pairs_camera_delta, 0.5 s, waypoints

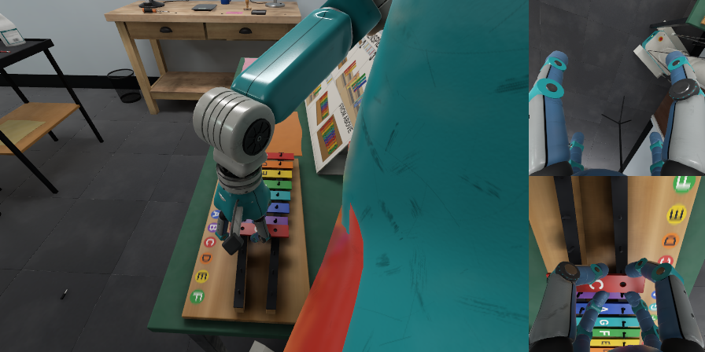R -32 93 409, 0 70 71, -67 -53 52, 31, tips 0 -22 122, 22 0 122, 0 22 122, -22 0 122. L -490 19 -139, 1 71 71, 50 -62 61, 126, tips 0 73 123, 73 0 123, 0 -73 123, -73 0 123. Base. Head -60 45. Camera 424, 0 -71 -71

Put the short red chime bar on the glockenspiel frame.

R: position x=+1 y=+6 z=+7 rotation rx=+0.3 ry=-0.2 rz=-0.2 grip=-14 thumb thumb_x=+0 thumb_y=+16 thumb_z=-9 index index_x=-25 index_y=+0 index_z=-14 middle middle_x=+0 middle_y=-24 middle_z=-12 ring ring_x=+25 ring_y=+0 ring_z=-13 | base forward=+0 left=+0 turn_left=+0.0 | head pan=+0.0 tilt=-0.1
